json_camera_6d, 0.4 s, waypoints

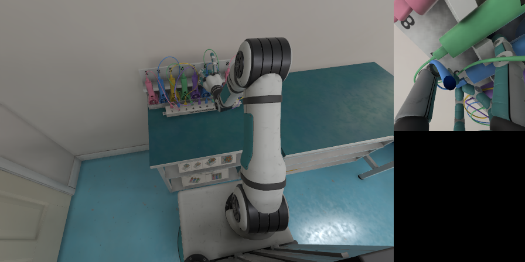R 51 -331 900, -30 -80 52, -95 26 -15, 11, tips 0 -13 132, 93 -29 143, 7 12 132, -8 12 133, -89 -29 145. Base. Head -10 56. Camera 756, 0 -56 -83
{"arm": {"position": [0.051, -0.331, 0.900], "rotation": [0.014, 0.538, 0.843, -0.953, 0.262, -0.151], "gripper": 0.011, "thumb": [0.000, -0.013, 0.132], "index": [0.093, -0.029, 0.143], "middle": [0.007, 0.012, 0.132], "ring": [-0.008, 0.012, 0.133], "little": [-0.089, -0.029, 0.145]}, "base": [0.000, 0.000, 0.000], "head": [-0.172, 0.973]}

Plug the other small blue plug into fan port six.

{"arm": {"position": [0.051, -0.334, 0.901], "rotation": [0.016, 0.533, 0.846, -0.953, 0.265, -0.149], "gripper": 0.000, "thumb": [0.000, -0.002, 0.124], "index": [0.089, -0.029, 0.145], "middle": [0.001, 0.002, 0.124], "ring": [-0.001, 0.002, 0.125], "little": [-0.089, -0.029, 0.145]}, "base": [0.000, 0.000, 0.000], "head": [-0.172, 0.973]}
